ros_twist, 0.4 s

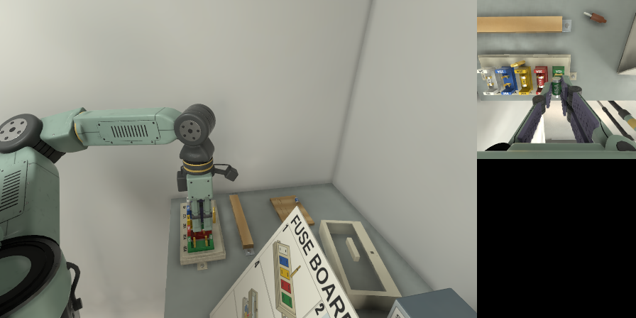R 552 102 104, 1 0 -100, -43 -90 -1, 16. Base. Camera 336 -334 524, 53 71 -46, 81 -59 2

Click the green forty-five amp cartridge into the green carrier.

twist: {linear: {x: -0.015, y: 0.000, z: -0.060}, angular: {x: 0.01, y: 0.02, z: 0.02}}
gripper: {position: 0.000}
cmd_vel: {linear: {x: 0.000, y: 0.000}, angular: {z: 0.000}}
